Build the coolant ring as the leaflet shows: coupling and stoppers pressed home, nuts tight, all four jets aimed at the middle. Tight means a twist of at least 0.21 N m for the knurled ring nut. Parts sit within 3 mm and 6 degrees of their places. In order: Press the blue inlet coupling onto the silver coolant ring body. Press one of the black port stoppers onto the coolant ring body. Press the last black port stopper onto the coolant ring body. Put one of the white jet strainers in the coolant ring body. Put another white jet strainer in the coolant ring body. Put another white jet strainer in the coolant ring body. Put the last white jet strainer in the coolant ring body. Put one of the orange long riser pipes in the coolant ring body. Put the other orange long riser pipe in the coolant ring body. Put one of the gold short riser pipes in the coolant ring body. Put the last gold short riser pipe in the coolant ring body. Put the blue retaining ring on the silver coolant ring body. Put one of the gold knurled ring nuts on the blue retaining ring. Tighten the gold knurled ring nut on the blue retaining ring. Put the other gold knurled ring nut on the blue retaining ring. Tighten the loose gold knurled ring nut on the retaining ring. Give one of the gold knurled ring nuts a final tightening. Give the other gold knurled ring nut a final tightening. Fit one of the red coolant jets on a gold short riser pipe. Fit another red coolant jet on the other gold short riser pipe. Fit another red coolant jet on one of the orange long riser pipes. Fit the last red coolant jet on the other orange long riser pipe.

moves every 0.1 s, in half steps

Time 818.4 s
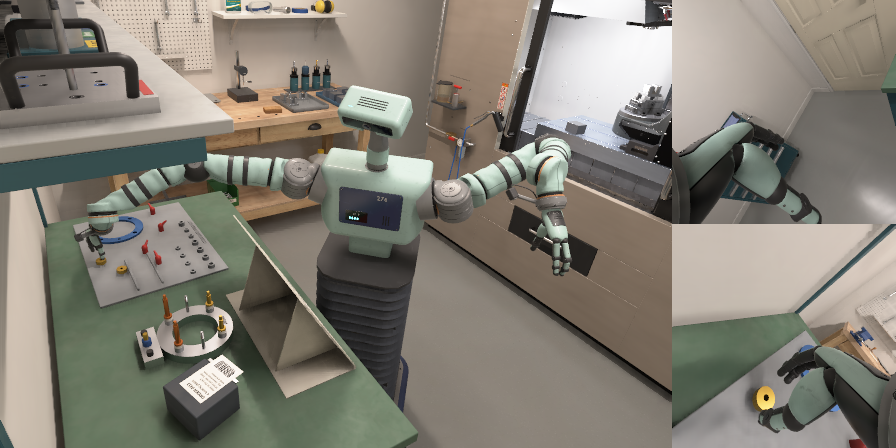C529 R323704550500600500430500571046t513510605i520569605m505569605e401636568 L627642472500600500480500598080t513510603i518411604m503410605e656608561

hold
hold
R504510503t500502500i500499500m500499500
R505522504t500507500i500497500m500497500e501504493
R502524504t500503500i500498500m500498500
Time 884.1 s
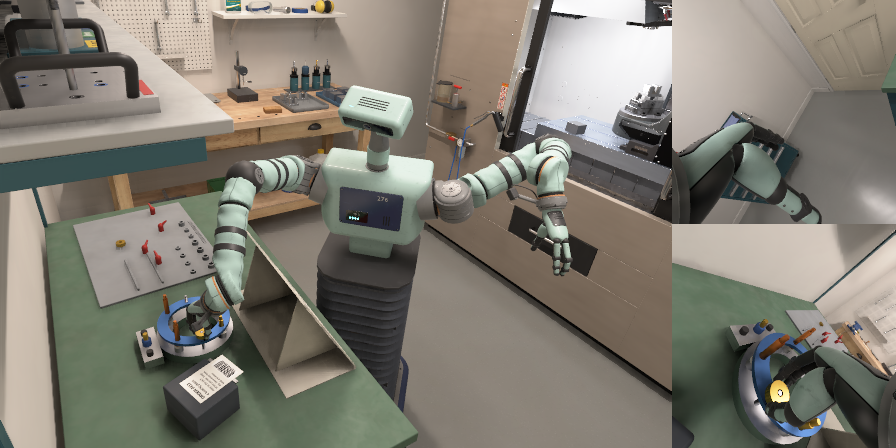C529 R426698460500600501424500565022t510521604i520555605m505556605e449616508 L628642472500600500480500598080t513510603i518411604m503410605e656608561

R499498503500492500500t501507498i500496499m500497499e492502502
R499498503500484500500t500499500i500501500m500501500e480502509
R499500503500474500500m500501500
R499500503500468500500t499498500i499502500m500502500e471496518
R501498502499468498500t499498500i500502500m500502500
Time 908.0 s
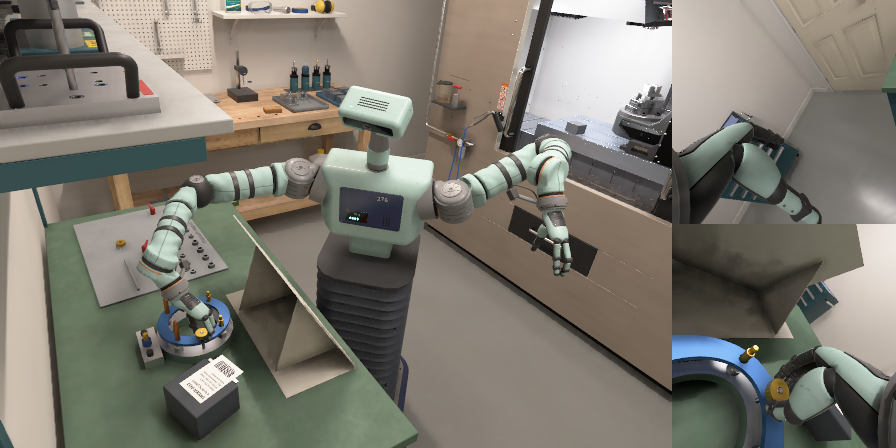C529 R426698460500600500588500452023t512522604i520558605m505558605e409642540 L628642471500600500480500598080t513510603i518411604m503410605e656608561

R499498503501554502500t502519494
R498498505501590502500
R498498505500600500500
R500498504498596501500
R500498504498590501500
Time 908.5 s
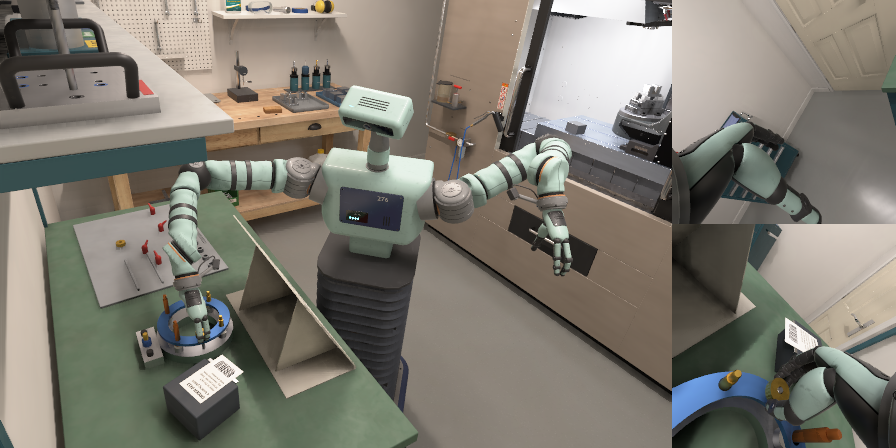C529 R427698460499600501532501405023t512523604i521558605m505558605e405633550 L628642472500600500480500598080t513510603i518411604m503410605e656608561

R500498504499586498500
R502498504499590498500
R501498502500600500500e514488463
R499498503499606503500
R500498500499608503500
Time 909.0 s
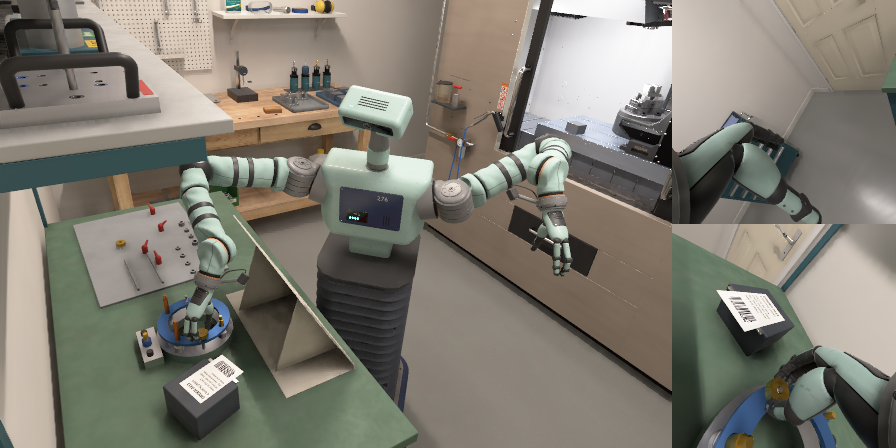C529 R427698460501600501446501416023t513523604i521558605m505558605e409628544 L628642472500600500480500598080t513510603i518411604m503410605e656608561

R500498500501610502500e547488418
R498498501501610502500
R498496501502596504500
R498496501501572502500
R498496501501546502500
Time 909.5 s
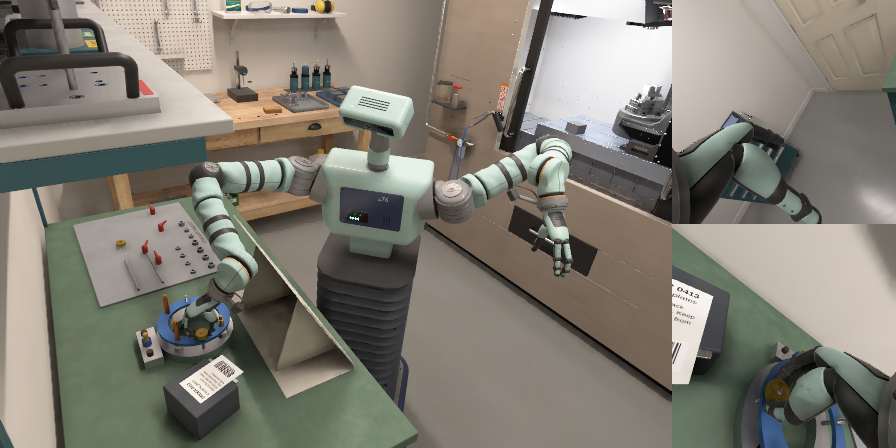C529 R427698460501600500400501491023t512522604i520557605m505557605e421626526 L628642471500600500480500598080t513510603i518411604m503410605e656608561

R499496503501522502500
hold
hold
hold
R499496503500496500500t502511498i499494499m500495499
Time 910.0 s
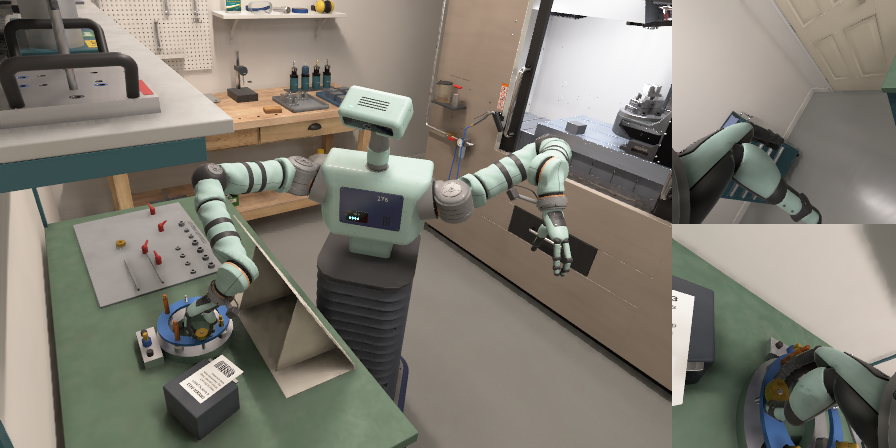C529 R427698460501600500400501500023t512522604i520557605m505557605e423625523 L628642471500600500480500598080t513510603i518411604m503410605e656608561

R499496503500492500500t500501500i500499500m500499500
R499496503500484500500t500499500i500501500m500501500
R499498503500472500500t500499500i500502500m500502500
R499498503500444500500t499499500i500502500m500502500
R499498503499418498500t499498500i500503500m500503500
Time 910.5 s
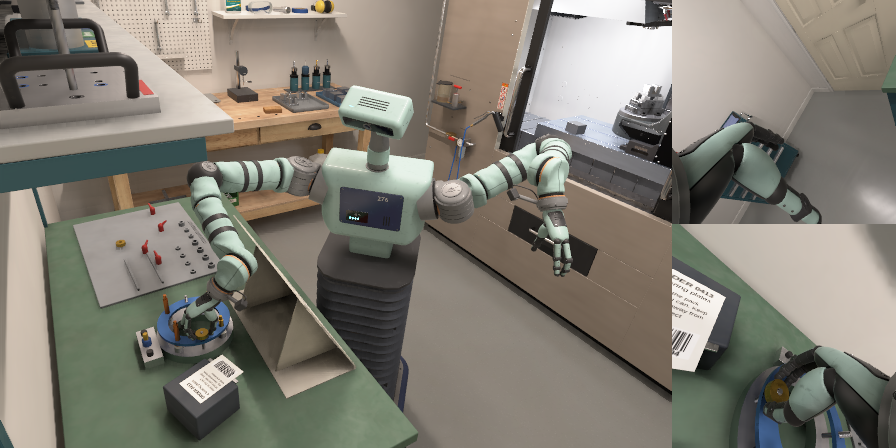C529 R427698460500600501406501467028t512519605i520560605m505559605e418626528 L628642471500600500480500598080t513510603i518411604m503410605e656608561

R500498504499406498500t500494500i500504500m500505500
R498498505497402499500t501496500m500504500e456508571
R497498504497402499500
R499496503499404498500
R499496503499406498500
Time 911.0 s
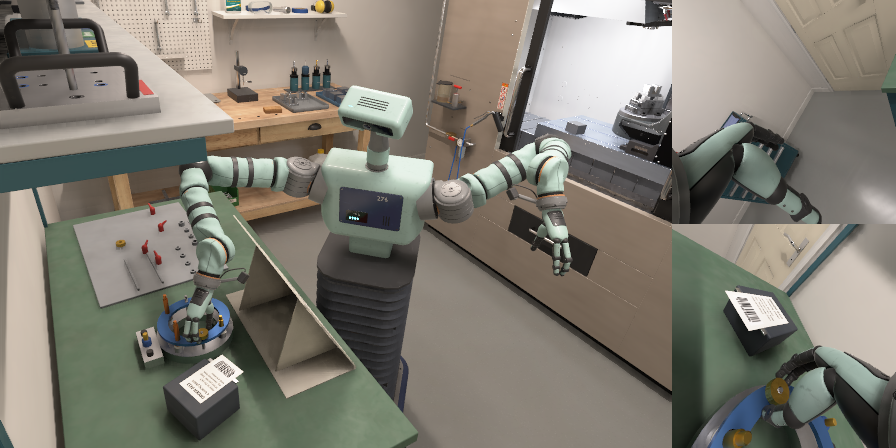C529 R427698460500600501469501405036t513515605i520563605m505564605e408629546 L627642472500600500480500598080t513510603i518411604m503410605e656608561

R499498503499406498500
R497498504499410498500
R498496501497412499500
R497496499499410498500e496548493
R500496500501406497500
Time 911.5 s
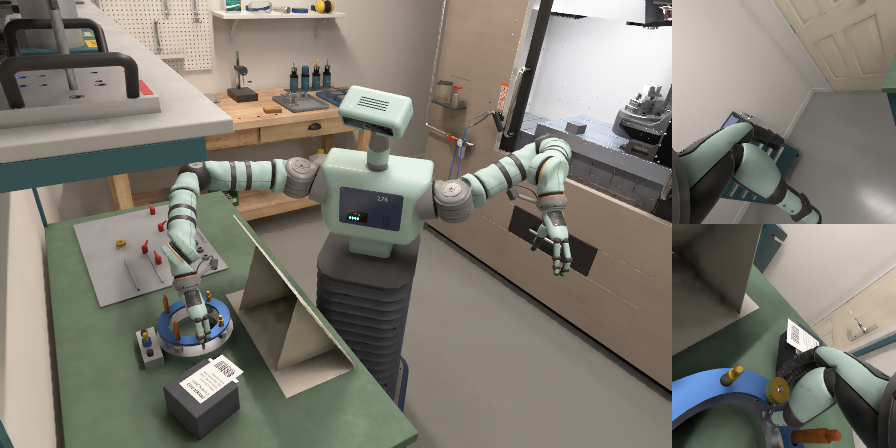C529 R426698461499600501552502415036t513515605i520563605m505564605e405635550 L628642472500600500480500598080t513510603i518411604m503410605e656608561

R501496502498420496500
R500496500498442496500
R501496502499466498500
hold
hold
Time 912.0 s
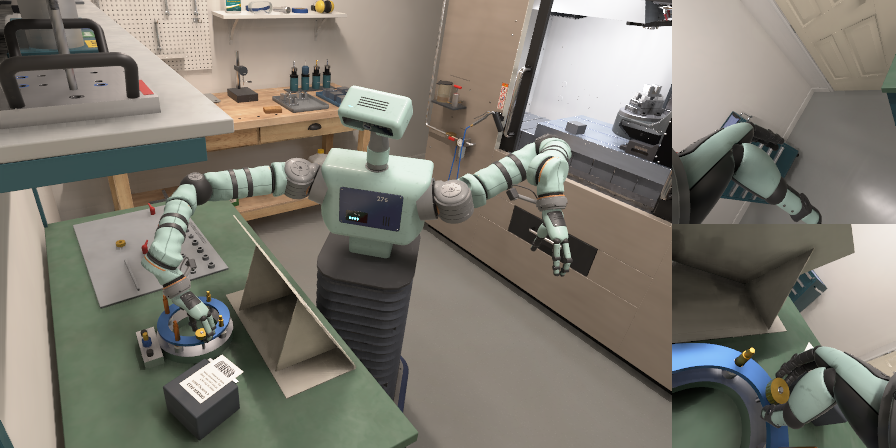C529 R426698460500600500580500440036t513515605i520563605m505564605e407642544 L627642471500600500480500598080t513510603i518411604m503410605e656608561

hold
R501498502500500500500t500502500i500498500m500499500
Rt500506500i500494500m500495500
Rt500506500
Rt500505500i499494500m500495500
Rt500505500i499499500
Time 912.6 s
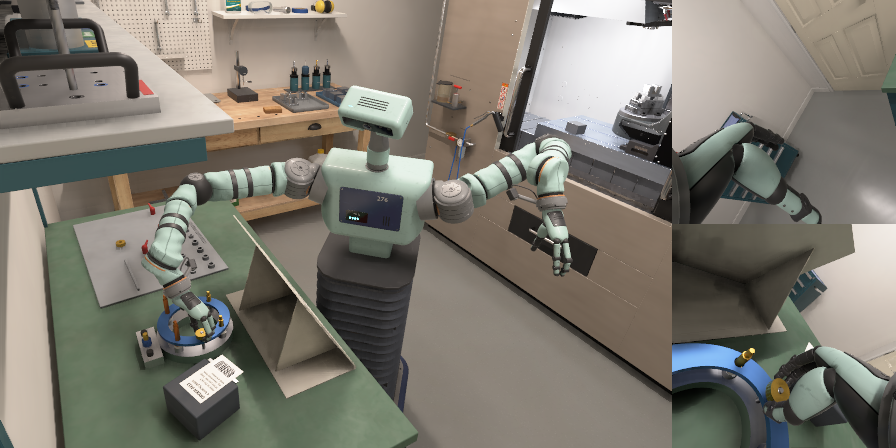C529 R427698460500600500580500440026t513520605i521559606m505560605e407642544 L628642471500600500480500598080t513510603i518411604m503410605e656608561

Rt500501500i499498500m500499500
Rt501508498i499494499m500496499
Rt501515495i499490497m500492497
Rt502520493i499488496m500490496
R499496503500530500500t501518494m500490496
R498496501501574502500t501519494i499488497m500489497
R499496503501594502500i498488497e491448534
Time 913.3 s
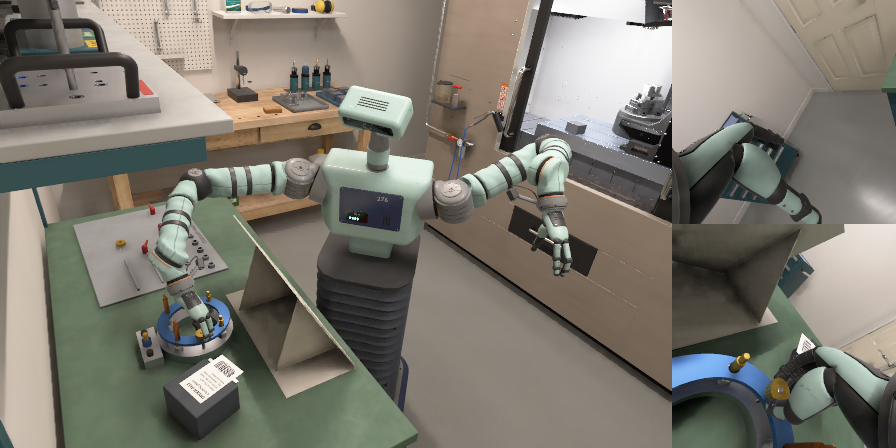C529 R427698460499600501562501421023t513523604i521557605m505558605e406639548 L628642471500600500480500598080t513510603i518411604m503410605e656608561

R499496503500592500500
R499498503499588498500
R499498503499588498500
R499498503500590500500
R499498503498596501500
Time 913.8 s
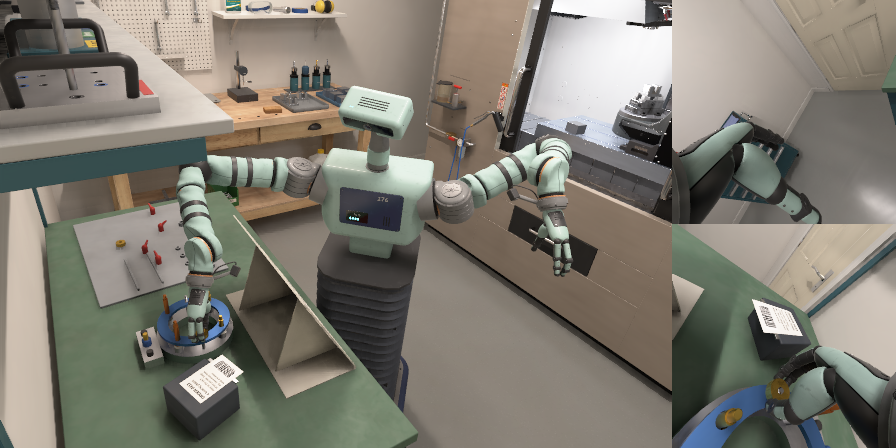C529 R427698460501600501481502402022t513523604i521557605m506558606e406630549 L628642471500600500480500598080t513510603i518411604m503410605e656608561

R499496503498600501500
R498498501500602500500
R498498501501604502500e542488425
R499498503501602502500
R499498503501596502500
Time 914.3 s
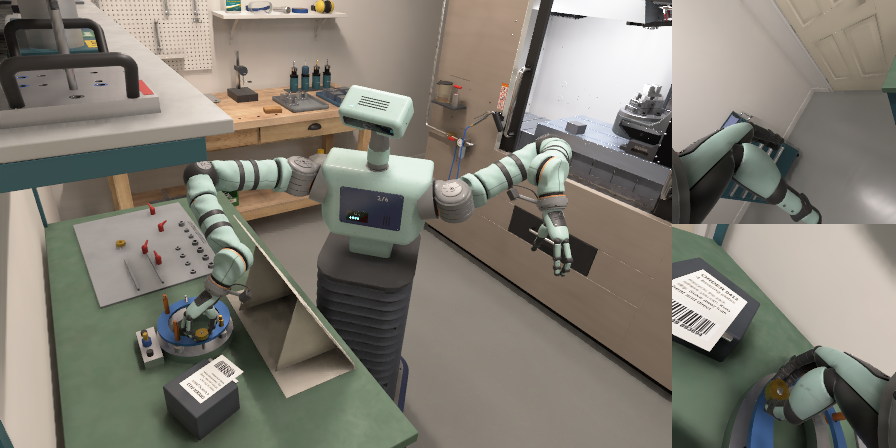C529 R427698460501600500408501460023t513522604i521556605m505558605e415628532 L628642471500600500480500598080t513510603i518411604m503410605e656608561

R499496503501576502500
R499496503501552502500
R497496504500526500500
hold
hold
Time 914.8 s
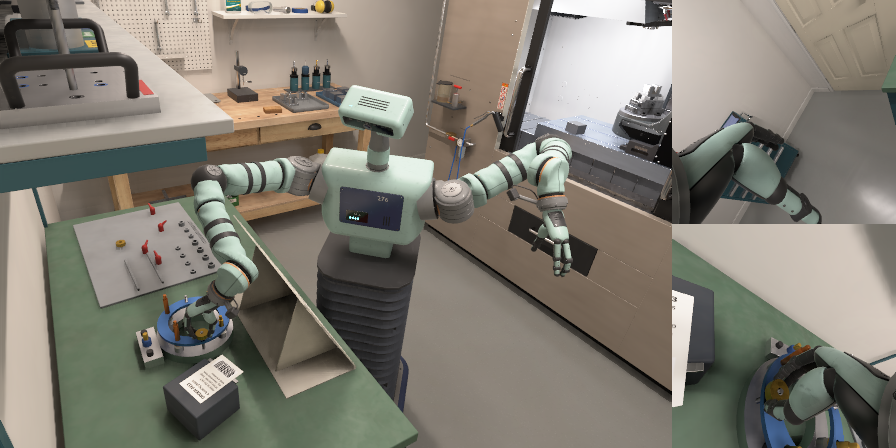C529 R427698460501600500400501501023t513522604i520556605m505558605e422626524 L628642471500600500480500598080t513510603i518411604m503410605e656608561

hold
hold
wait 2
R499496503500496500500t501510497i499495499m500495498
R499496503500492500500t499500500i500499500m500499500
R500496504498484501500t500499500i500501500m500501500
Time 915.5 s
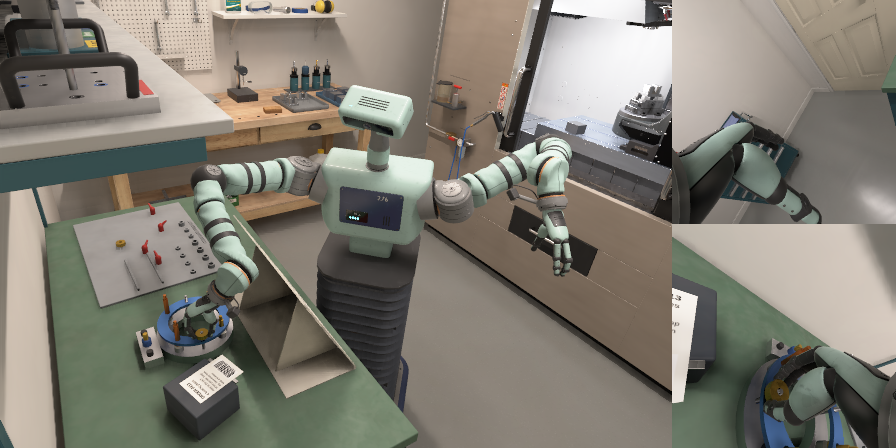C529 R427698460500600500400500497025t513520605i521557606m506558606e422626524 L628642471500600500480500598080t513510603i518411604m503410605e656608561

R500498504497470499500t500499500i500502500m500502500
R500498504499442498500t500499500i500502500m500503500
R499498503500418500500t499498500i500502500m500503500
R499498503500406500500t499494500i500505500m500505500e455506565
R497498504500404500500t500495500m500503500
